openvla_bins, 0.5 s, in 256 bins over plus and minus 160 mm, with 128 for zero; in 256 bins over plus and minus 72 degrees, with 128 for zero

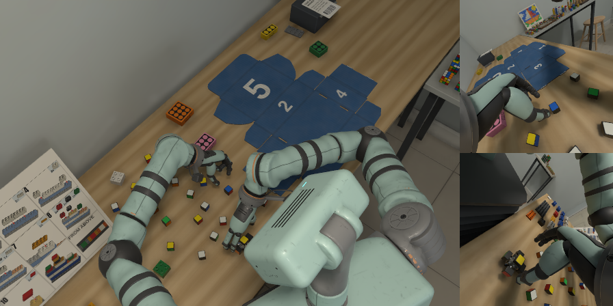R 29 202 1170, 1 53 85, -63 66 -41, 72, tips 13 -3 104, 20 81 105, 5 82 105. L -19 65 1290, 26 71 66, -70 60 -38, 18, tips 13 -18 105, 13 -60 105, 5 -37 63. Base. Camera 1185, -1 -54 -84

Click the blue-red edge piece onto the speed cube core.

130 127 129 128 128 128 227 128 128 128 128 128 128 128 128 128 130 127 129 128 128 128 55 128 128 128 128 128 128 128 128 128 127 130 127
